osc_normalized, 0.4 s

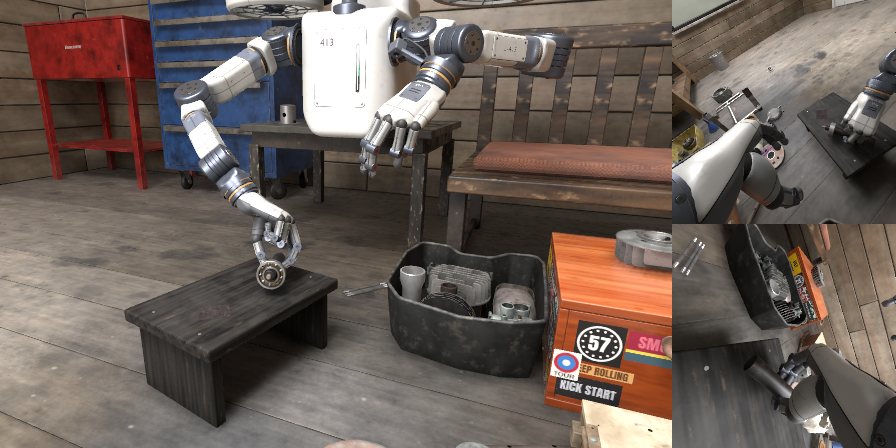R 441 14 189, 36 19 -91, -40 92 4, 20, tips 15 29 124, 24 64 125, 6 65 126, -10 43 56, -22 42 51. L 424 220 391, -9 -23 -97, -95 31 1, 65, tips 15 -7 124, 24 -86 125, 6 -86 125, -10 -40 66, -21 -39 60. Camera 1115 432 497, -88 -38 -28, -40 92 0

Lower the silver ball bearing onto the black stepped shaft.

[0.028, 0.012, -0.094, -0.066, 0.196, 0.006, 0.89, 0.008, 0.004, -0.004, 0.000, 0.000, 0.000, 0.000, 0.000, 0.000, 0.000, 0.000, 0.000, 0.000, 0.000, 0.000, 0.000, 0.000, 0.000, 0.000, 0.000, 0.000, -0.36, 0.000, 0.000, 0.000, 0.000, 0.000, 0.000, 0.000, 0.000, 0.000, 0.000, 0.000, 0.000, 0.000, 0.000, 0.000]
